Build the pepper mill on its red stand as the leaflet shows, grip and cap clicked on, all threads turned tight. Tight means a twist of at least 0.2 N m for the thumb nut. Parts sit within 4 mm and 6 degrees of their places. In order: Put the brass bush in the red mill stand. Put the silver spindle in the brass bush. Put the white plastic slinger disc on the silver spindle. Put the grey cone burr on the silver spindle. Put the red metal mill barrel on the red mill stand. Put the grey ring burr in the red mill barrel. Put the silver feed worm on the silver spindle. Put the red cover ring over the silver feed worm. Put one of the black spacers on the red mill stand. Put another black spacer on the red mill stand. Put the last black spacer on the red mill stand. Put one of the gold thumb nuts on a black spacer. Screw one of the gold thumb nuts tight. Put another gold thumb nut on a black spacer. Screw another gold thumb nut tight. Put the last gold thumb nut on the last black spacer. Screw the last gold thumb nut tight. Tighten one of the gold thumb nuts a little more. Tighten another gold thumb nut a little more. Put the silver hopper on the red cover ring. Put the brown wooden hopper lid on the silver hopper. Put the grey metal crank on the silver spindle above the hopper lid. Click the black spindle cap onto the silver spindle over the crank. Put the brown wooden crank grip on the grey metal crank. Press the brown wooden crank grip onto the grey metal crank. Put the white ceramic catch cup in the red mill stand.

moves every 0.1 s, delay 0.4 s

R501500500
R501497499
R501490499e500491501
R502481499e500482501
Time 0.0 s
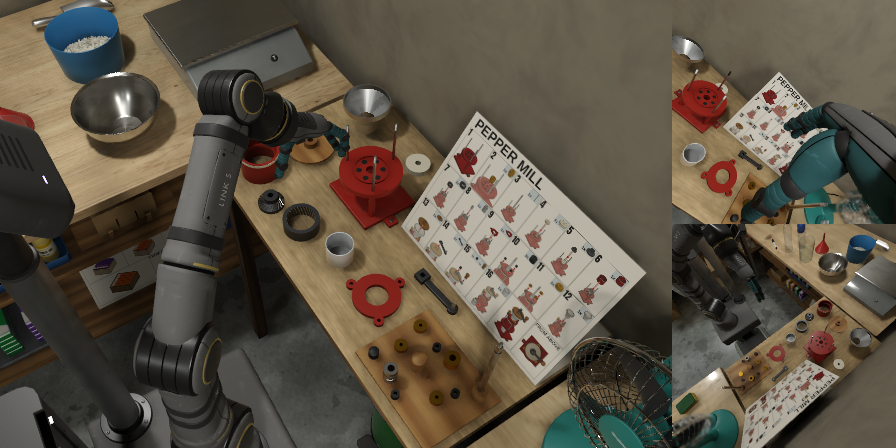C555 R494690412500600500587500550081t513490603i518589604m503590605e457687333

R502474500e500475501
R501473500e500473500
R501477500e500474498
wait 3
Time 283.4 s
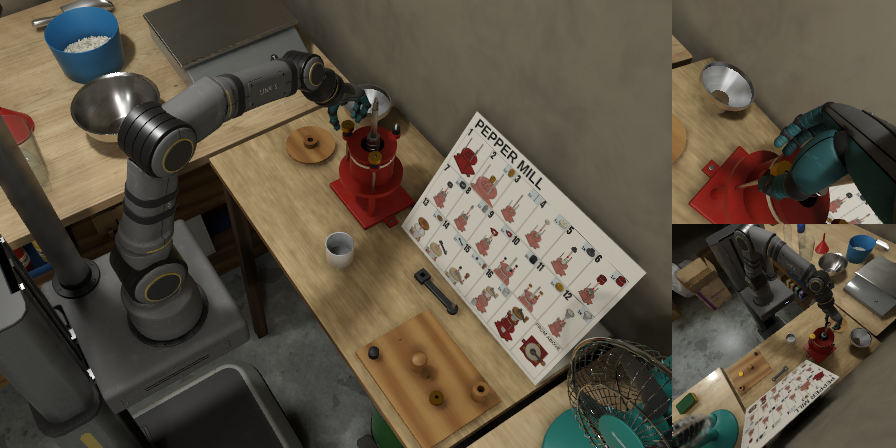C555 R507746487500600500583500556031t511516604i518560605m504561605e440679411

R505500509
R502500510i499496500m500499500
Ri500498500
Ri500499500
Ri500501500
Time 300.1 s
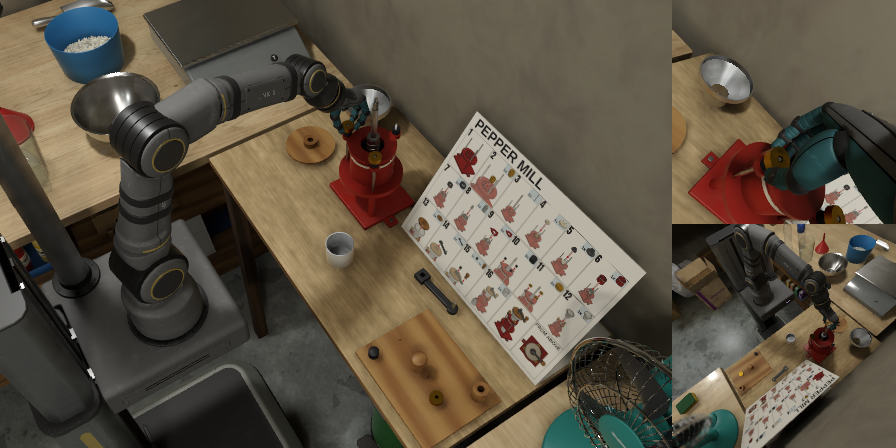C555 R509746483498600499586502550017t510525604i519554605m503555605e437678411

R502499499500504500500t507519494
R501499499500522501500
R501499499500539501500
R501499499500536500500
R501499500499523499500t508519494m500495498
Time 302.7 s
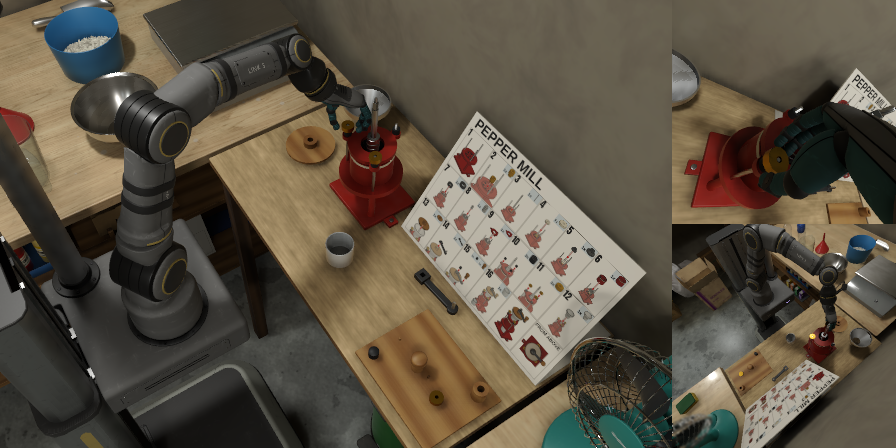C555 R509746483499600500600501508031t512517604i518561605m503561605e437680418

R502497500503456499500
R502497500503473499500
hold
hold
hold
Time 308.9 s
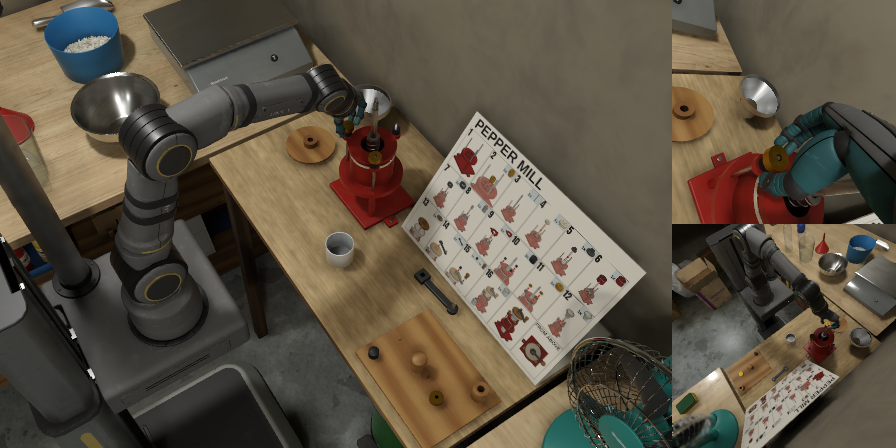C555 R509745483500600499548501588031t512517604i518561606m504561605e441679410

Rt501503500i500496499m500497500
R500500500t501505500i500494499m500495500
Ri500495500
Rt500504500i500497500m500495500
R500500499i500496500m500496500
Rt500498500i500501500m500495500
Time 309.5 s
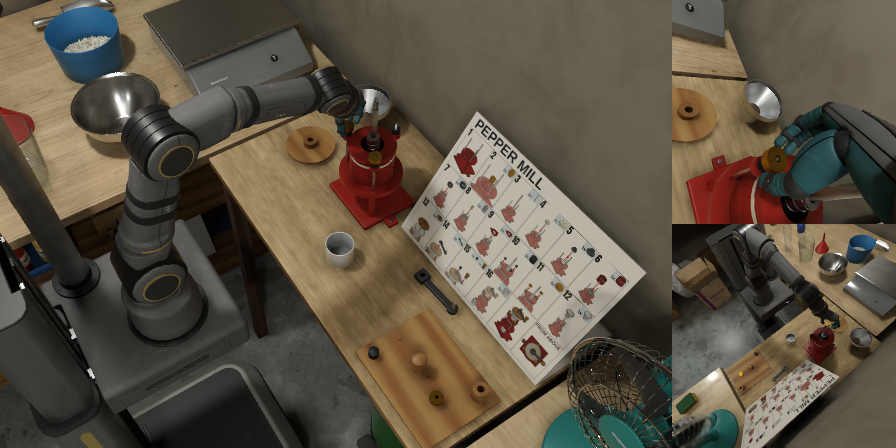C555 R509745483500600500545500589030t512518604i518560605m504561605e441679410

Rm500498500
Rt501507499i500495499m500499499
Rt501514497i500491498m500497498
Rt502518495i500488497m500495498
Rt501511497i500492498m500496499
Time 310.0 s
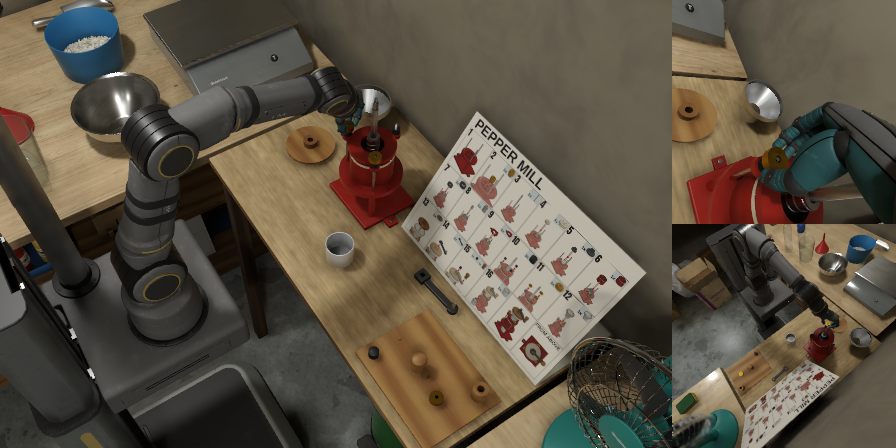C555 R509745483500600500545500589021t513522604i518556605m504554605e441679410

Rt501512497i499491498m500495499
R500500500500504500500i499490497
R500500500499519500500m500495498
R500501500499535501500t501513496
R500501500499547500500t502514496i499490497
R501500500500553500500t504516495i499489496m501494497
R502499499501550498500t507517495i499488496m501492497
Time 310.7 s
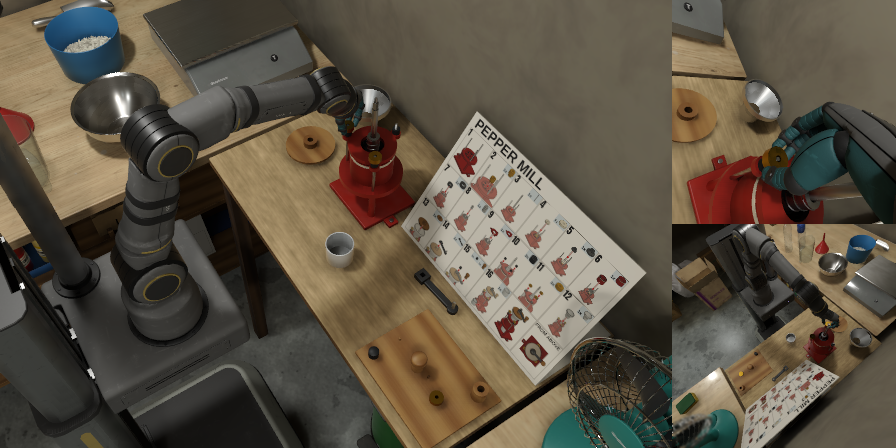C555 R509745483500600500547500588018t512524604i518555605m503553605e441679410

R503499499501536498500t510517495
Ri499490497m500490497
R503499496t508517495i499492498
hold
hold
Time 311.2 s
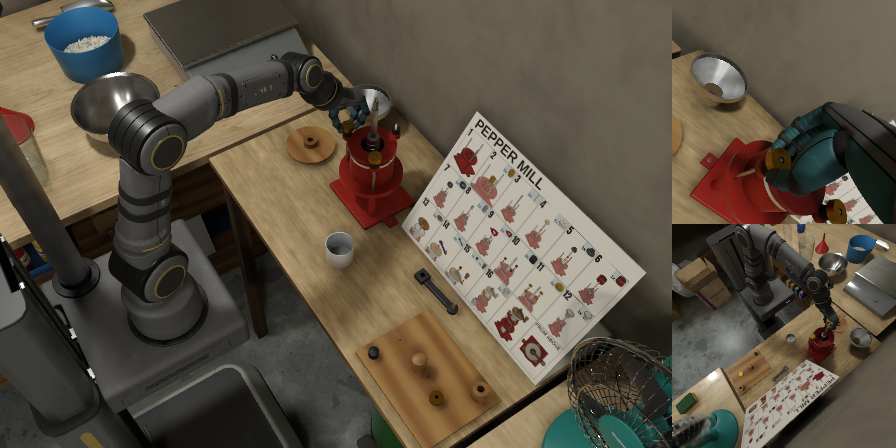C555 R508746484499600500590501544017t509525604i518552604m504556605e437678412

R503500496499523500500t509517494m499489496
R503500496499541500500
R503500496499539500500
R502499496500525499500t510517495i498492497
hold
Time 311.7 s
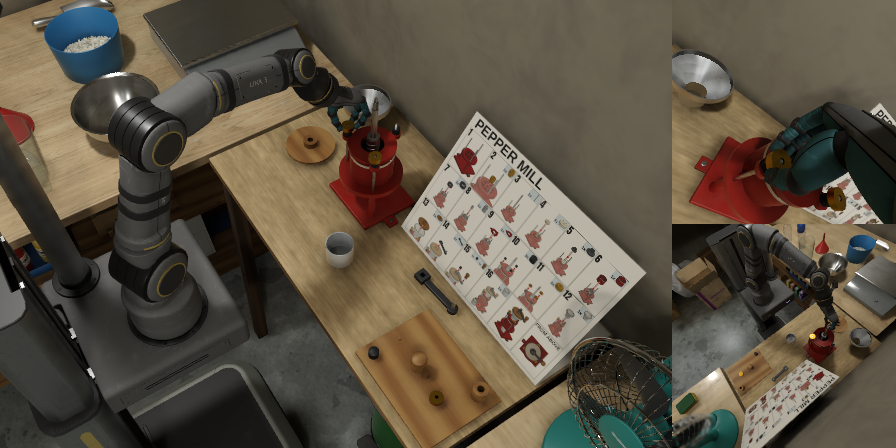C555 R508746484500600500594500534017t509524604i519551605m504556606e436679413

hold
hold
Rt500514495i498491497m502487495
Rt499507498i499496499m501493498
Rt499500500i501500500m499500500
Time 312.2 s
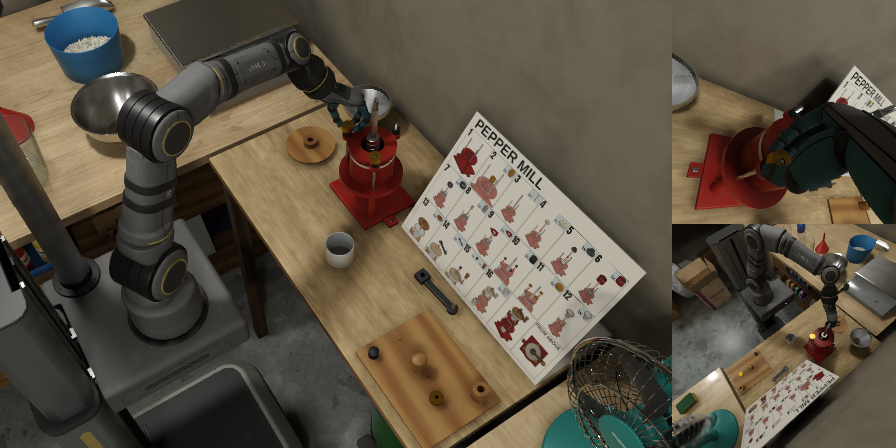C555 R509746484500600500600500498013t517527604i519550604m502556606e438681419

Rt500499500i500501500m499501500
Rt500498500i500502500m500502500
Rt500498500i499502500m500502500
Rt500497500i499502500m500503500
Rt497493500i499507500m500504499
Rt495492500i499508499m501503499
Rt493492500i498508499
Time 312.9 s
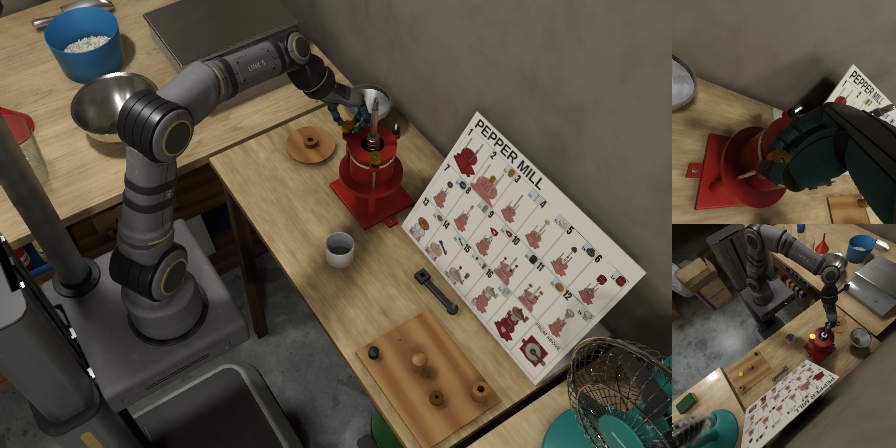C555 R509746484500600500600500497015t518526604i520551605m502557606e438681419

Rt496497500i499503500
R501500499500489500500t498500500m501500500
R501500499500468501500
R500500499500451501500
R500499499500444501500
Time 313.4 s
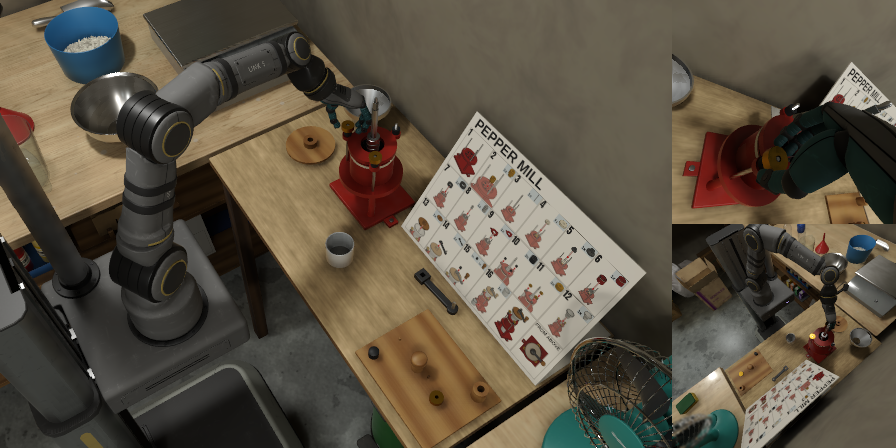C555 R509745483500600500600500496031t514517604i518561604m503561605e438681419

R501499499501443500500
R502499499501444499500
R503498499502445499500
R503498500503456499500
R502497501503472499500
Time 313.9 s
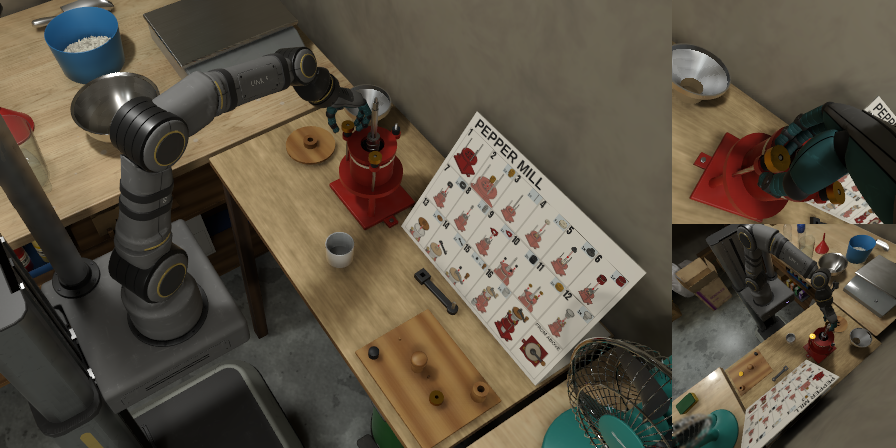C555 R508746483498600499592502538032t513517604i518562605m504561605e437679413

R501498501
hold
hold
hold
hold
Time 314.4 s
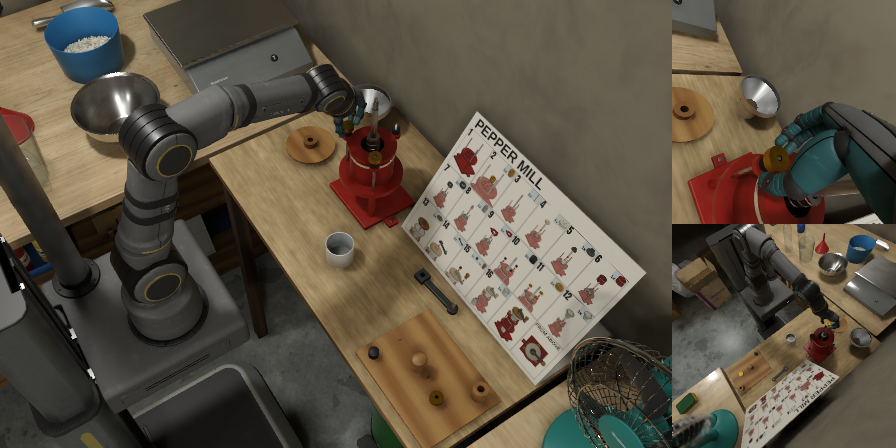C555 R509746483500600499548501588032t513517604i518562605m504561605e441679410

Rt500502500i500498500m500497500
Rt500504500i500497500m500495500
R501499499i500496500m500495500
Rt500503500m500495500
Rt500503500i500497500m500495500
Ri500497501m500495500
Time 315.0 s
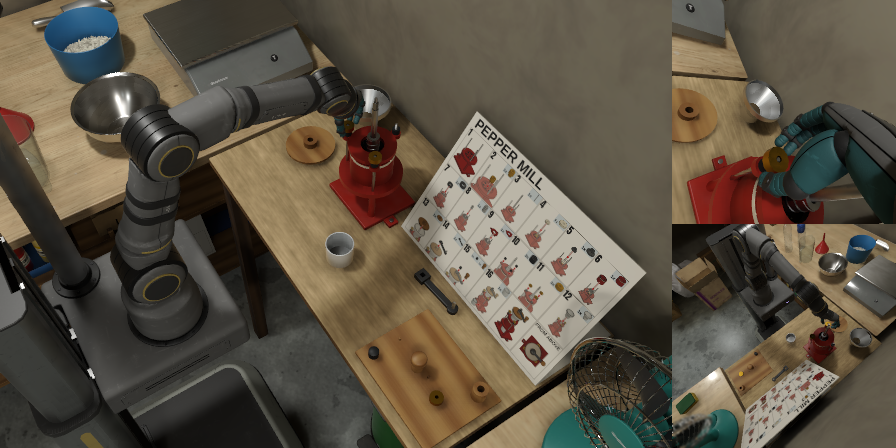C555 R509745483500600500545500590030t513518604i518561605m504560605e441679410

Rt500503501i500497501m500500499
Rt500502500i500499500m500498499
Rt501510498i500495498m500496498
Rt501515495i499491497m500493498
Rt501511496i499493497m500495498
Rt501512496i500491497m500493498
R501500500500504500500i500491498
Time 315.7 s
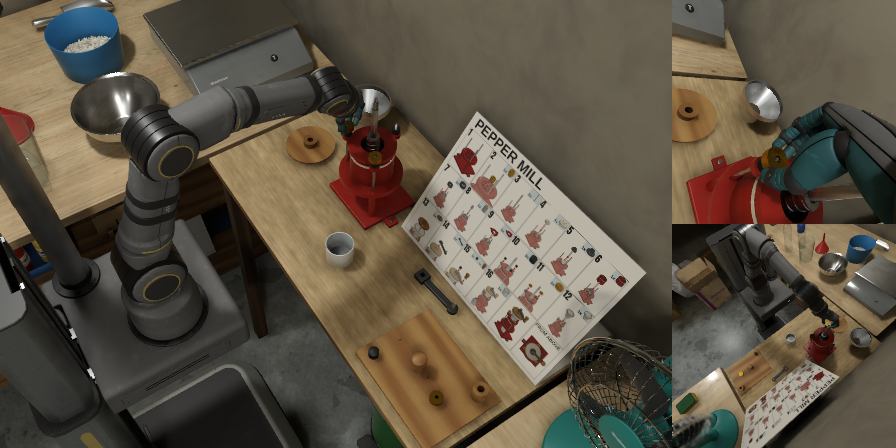C555 R509745483500600500545500589019t513523604i518556605m503554605e441679410

R501500499499519500500
R500500499499535501500i499492498m501495499
R500500500499547500500
R500500500500552500500t502513497i499491497
R501499500501550499500t504514496i499490497m500493497
R502499500501536498500t507516496i499489497m500491497
Rt510517495m500490496
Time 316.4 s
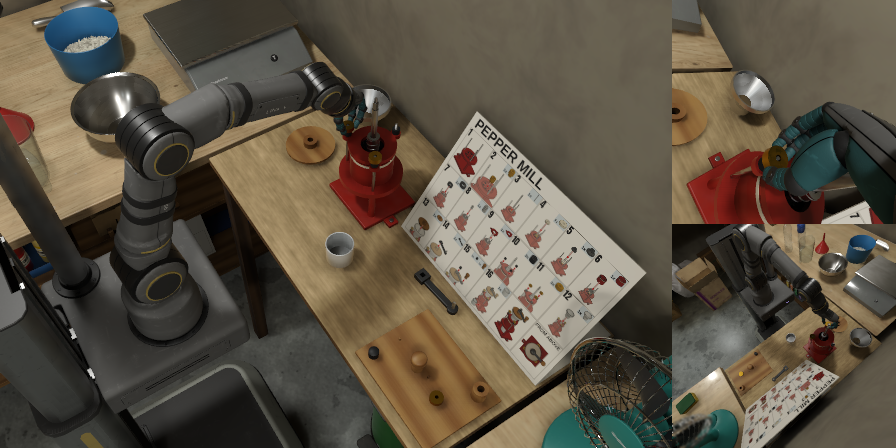C555 R509746483499600499564501577017t511524604i518555605m503553606e439679410

Rt513517495
hold
hold
R500499499500505500500t514518494m501493497
R500499500500522500500
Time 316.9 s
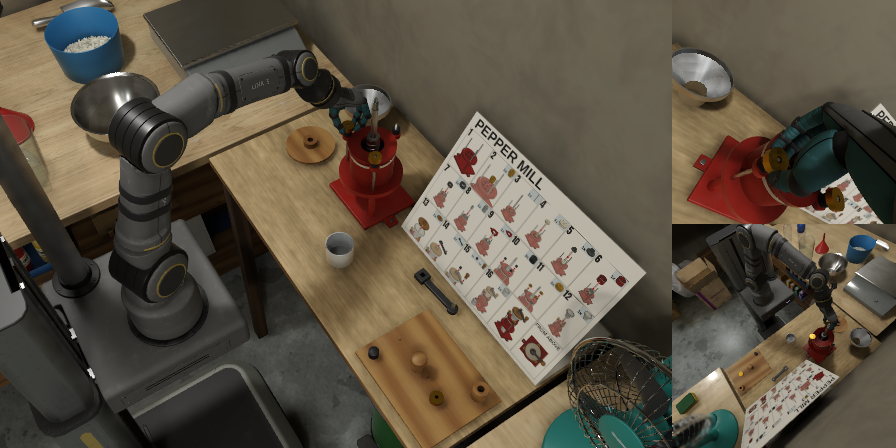C555 R509746483499600500593501536016t505525603i518553605m503554606e437679413

R500499500500539500500t515518494i498490496
R500499500500537500500
R500499503500524499500t515517495i499488496m500497499
hold
hold
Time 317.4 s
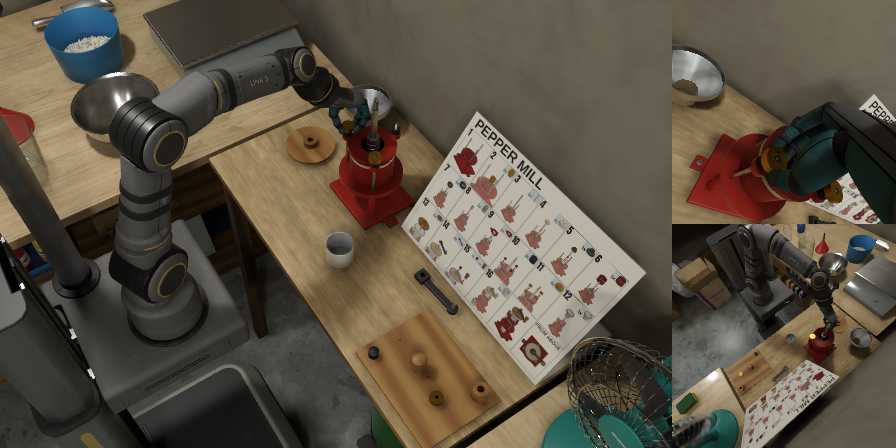C555 R509745483500600500596500528016t506525603i519554605m503552605e437679414

Rt507515496i499490497m500497499
hold
Rt508512496i499492497m500499499
Rt509503499i500498499m500505500
Rt508492501i500506500m500511501
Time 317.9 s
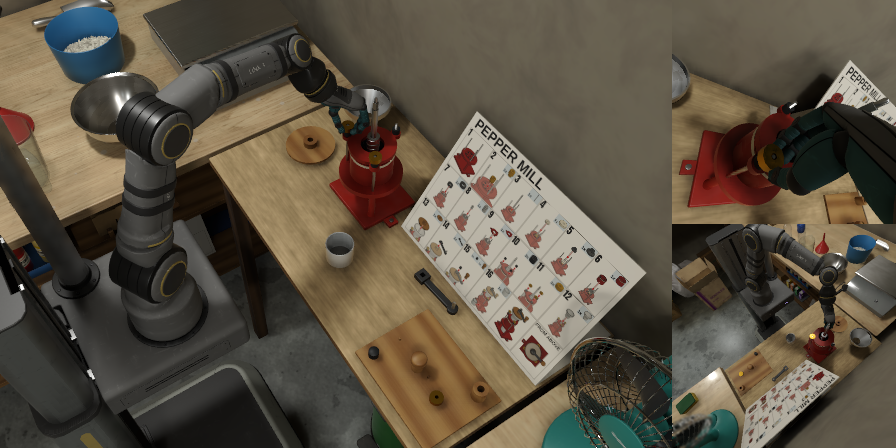C555 R509745481500600500600500496012t507527603i518554605m504549604e438680419

Rt508489502i500508501m500513501
Rt509489502i500508501
hold
Rt501498500i500501500m500501500
hold
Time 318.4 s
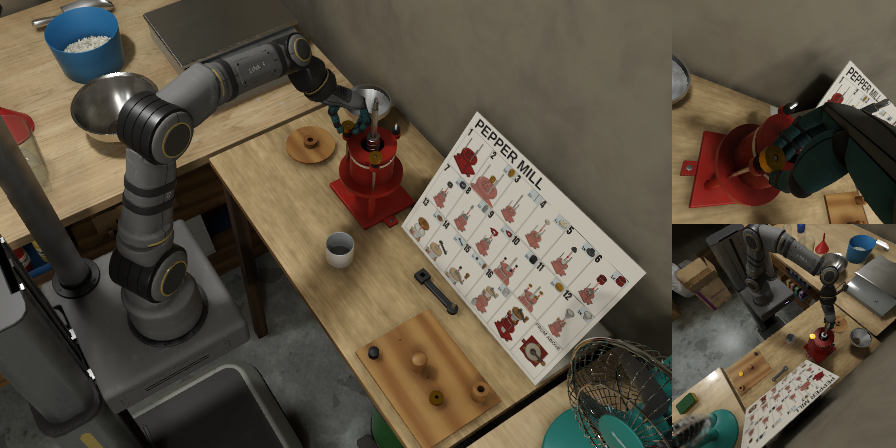C555 R509745482500600500600500495017t505525603i518556605m503554604e438681419

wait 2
R501496500
R501489500
R501479499
R500469499
R500460499
R501452499
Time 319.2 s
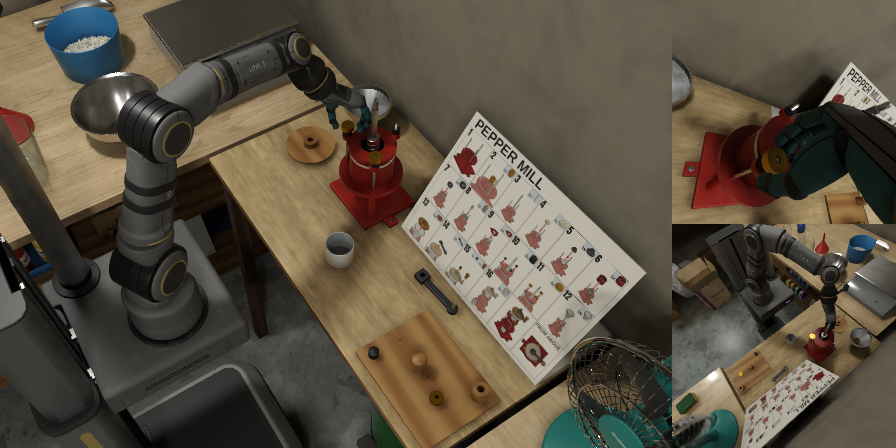C555 R509745483500600500600500496034t513515604i518563606m503563605e438681419

R501447499
R501444499
R501446499
R501451500
R501463500
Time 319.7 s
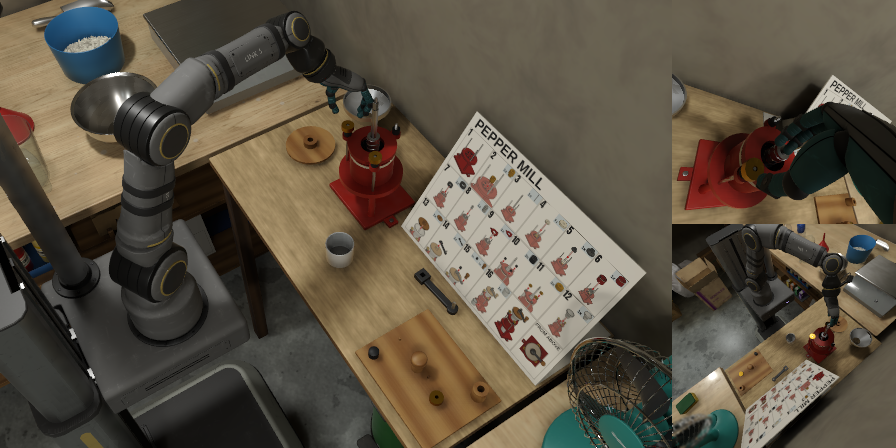C555 R509733483500600500600500496034t513515604i518563606m503563605e437680417

R500478500
hold
hold
R501499499
hold
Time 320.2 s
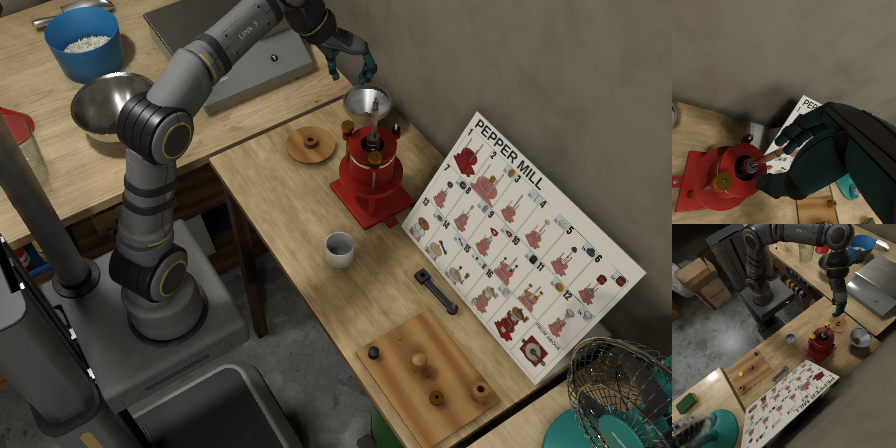C555 R509712483500600500600500496034t513515604i518563606m503563605e438681419

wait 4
R502499499
hold
hold
R501500500
hold
B501501500
B508506500
B519515500
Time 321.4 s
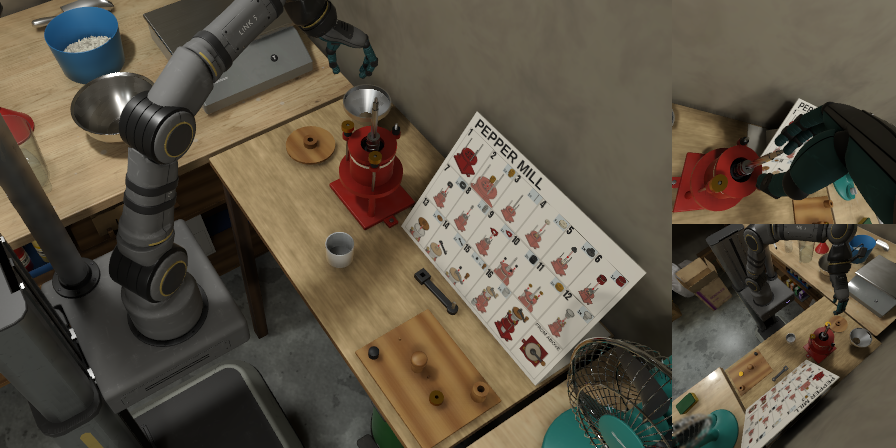C555 R509709483500600500600500496034t513515604i518563606m503563605e439681419

B530522500
B534525499
B529522499
B518514500
hold
hold
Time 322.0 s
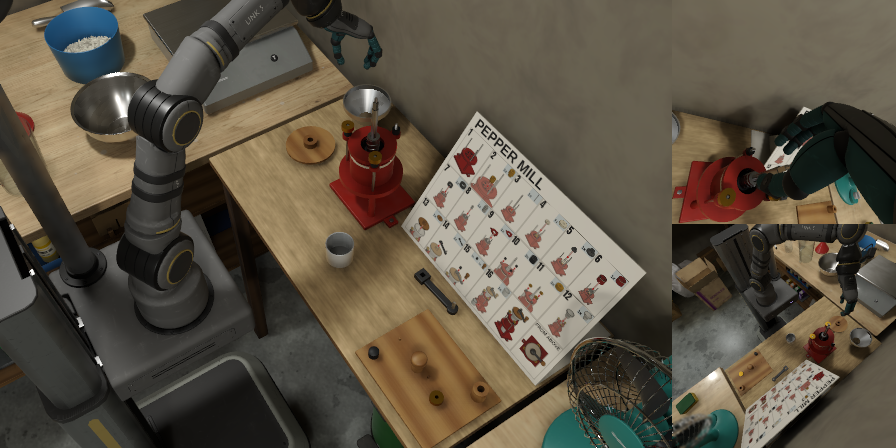C555 R512709491500600500600500496034t513515604i518563606m503563605e442681428

hold
hold
hold
hold
hold
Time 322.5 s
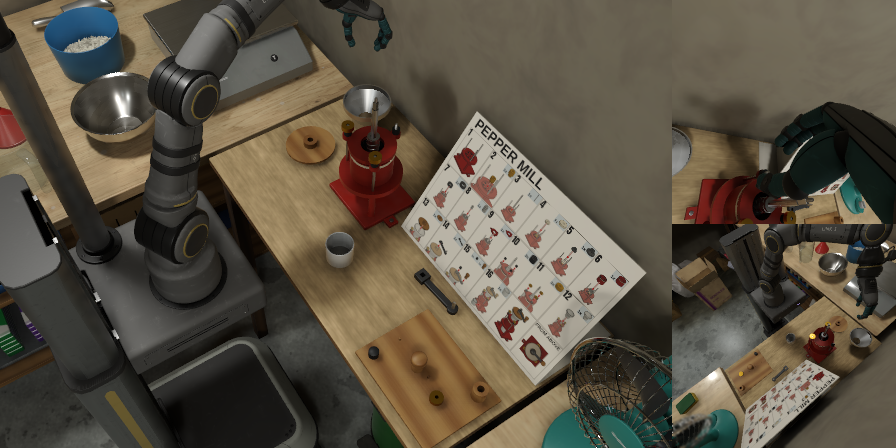C555 R516709501500600500600500495034t513515604i518563606m503563605e446681438

R506499490500500503500t500497500i500503500m500503500
R512498480500499507500
R519501466500499508500
R524506455500500508500
R526511446500500506500
R527515441500501506500
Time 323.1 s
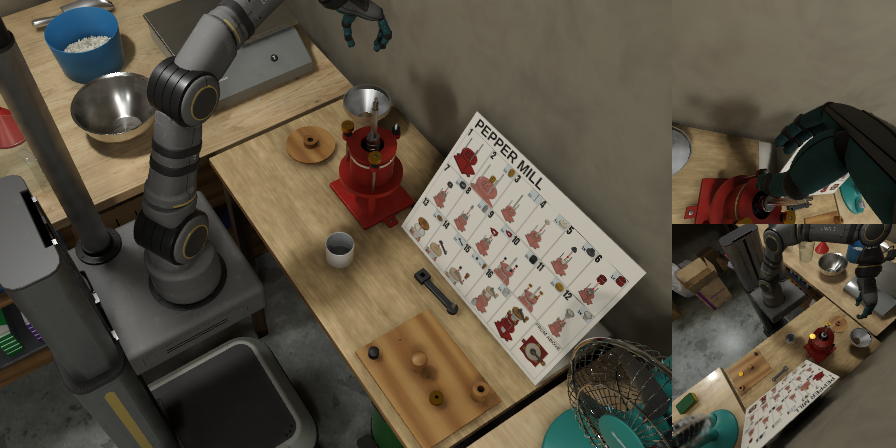C555 R516709501500600500600500495035t513515604i518563606m503563605e446681438

R527517438
R526520437500501504500
R525521436500501503500
R524522436500501503500
R523524436
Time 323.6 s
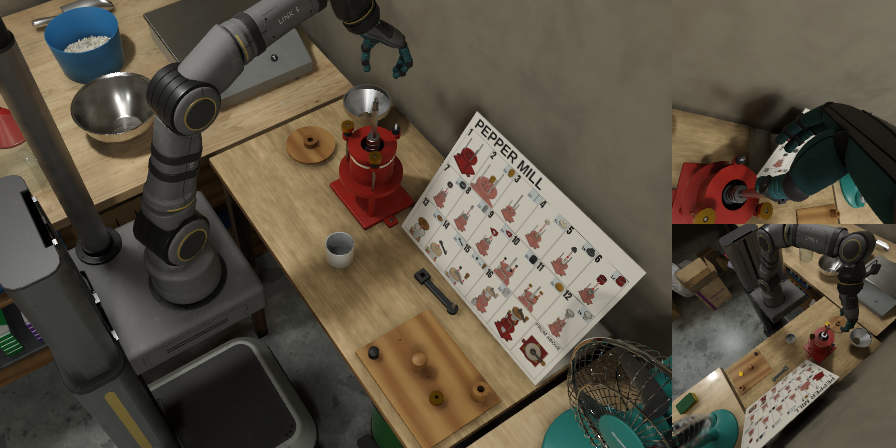C555 R525712483489599500599511496040t513513604i518565606m503565605e446679431

R521525436500502501500
R519526437500502501500
R518527437
R517528437
R516529437499502500500
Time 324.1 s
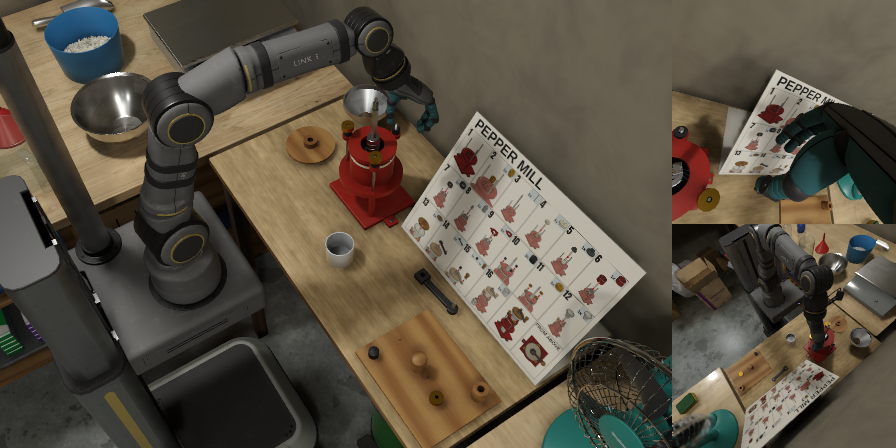C555 R535720460485599500599515495040t513513604i518565606m503566605e445678425

R515530437
R514531437500502500500
R512531437500502500500
R511532437
R509533438500502499500
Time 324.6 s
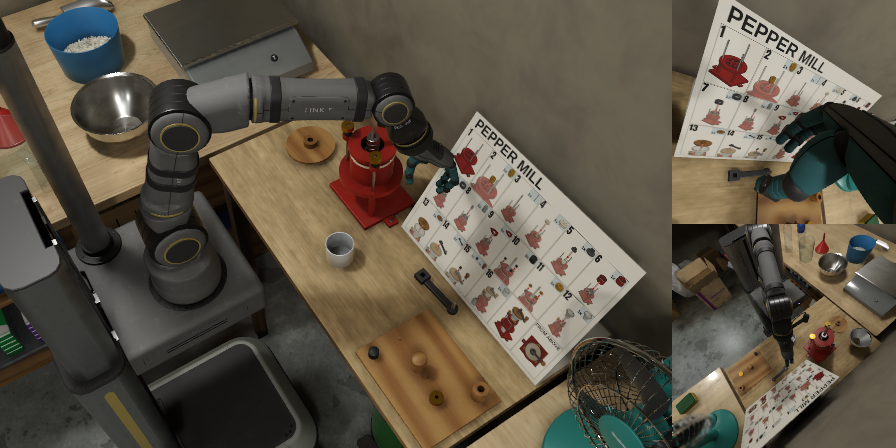C555 R543732432484599500598516493040t513513604i518565606m503566605e447678421

R508534438500502498500
R506535439499502498500
R504537440499502498500
R503538440499502497500
R501539441500502497500
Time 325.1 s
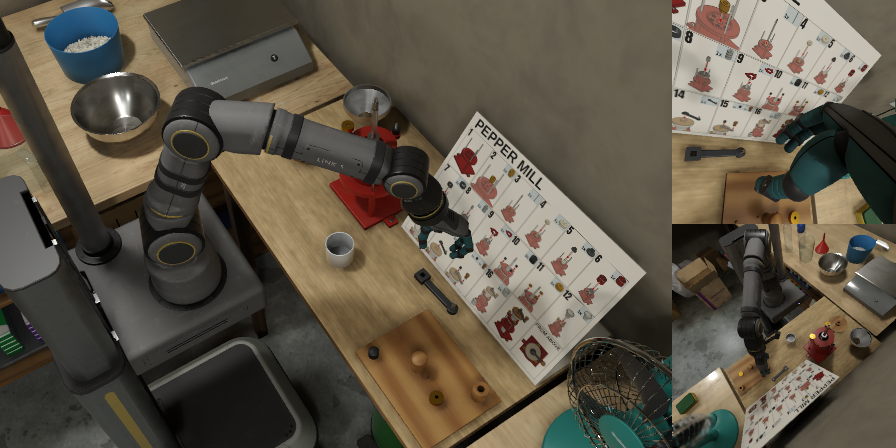C555 R548745407483599501598517490040t513513604i518565606m503566605e454680419

R499540442500503496500
R497541444500503495500
R496541447499503494500
R494541451499503493500
R494537461499502492500
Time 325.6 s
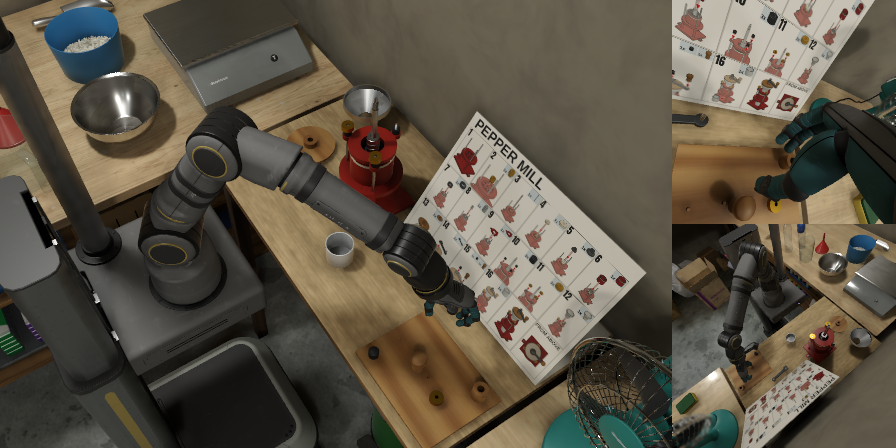C555 R550760382486599501598514488040t513513604i518565606m503566605e464684413

R494532471499502492500
R496521483499502493500
R497511492499501496500
hold
hold
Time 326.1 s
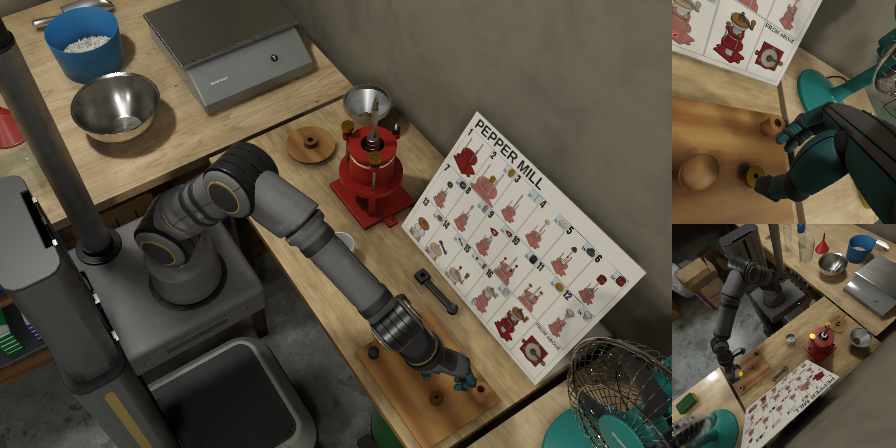C555 R549777361494600501599506484040t513513604i518565606m503566605e470690401

hold
hold
hold
hold
R500500502
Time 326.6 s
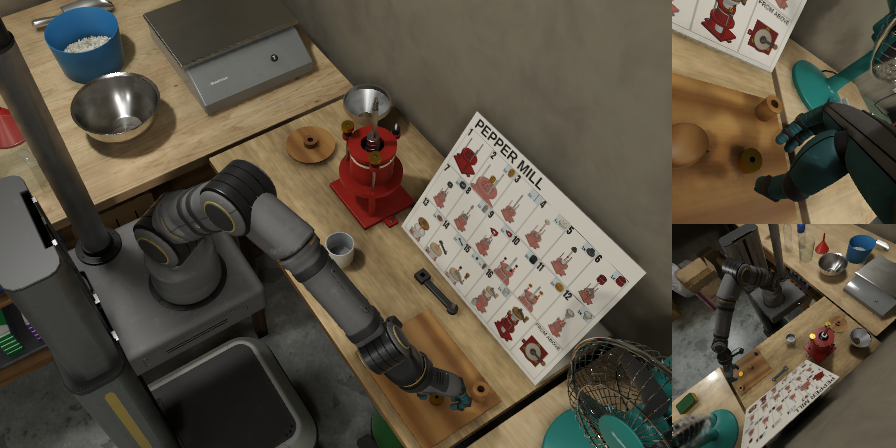C555 R548782356500600500599500483040t513513604i518565606m503566605e469692395

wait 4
R501508504
R501517508
R501521510
R501520509
R501513506
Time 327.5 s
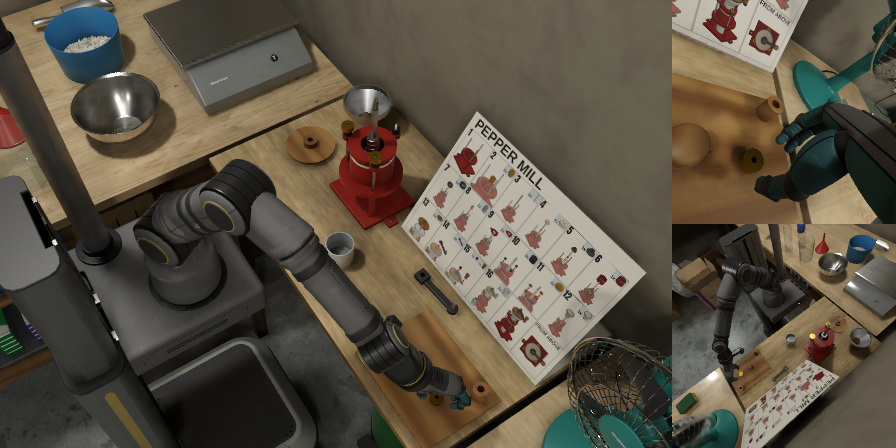C555 R548782357500600500599500483040t513513604i518565606m503566605e469691395

hold
hold
R500500501
hold
hold
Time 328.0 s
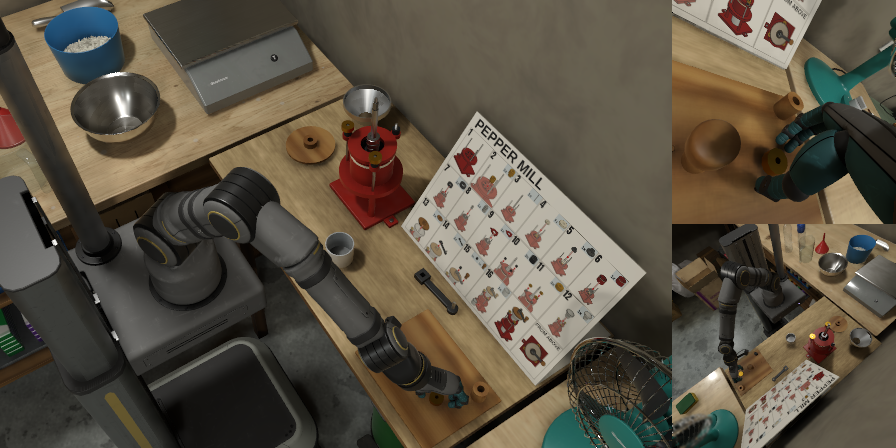C555 R548789360500600500599500483040t513513604i518565606m503566605e470693393

Rt500506500i500494500m500495500
hold
Ri500494500m500495500
Rt500505500i500494500m500495500
Ri500494500m500495500
Rt500504500i500494500m500495500
Rt500504500i500494500m500495500
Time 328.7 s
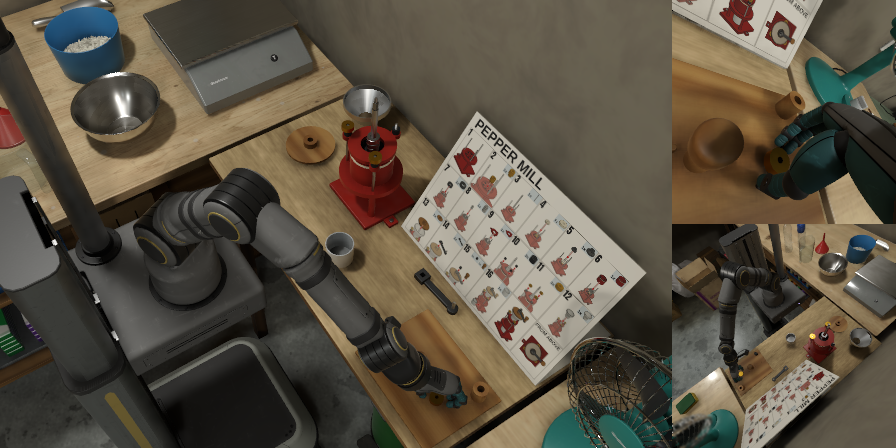C555 R548790360500600500599500483033t513516605i518561606m503562605e470694393

Rt500505500i500498500m500495500
Rt499500500m500495500
Rt500505498i500495498m500499499
Rt500511497i499490497m500498498
Rt501514496m500498498
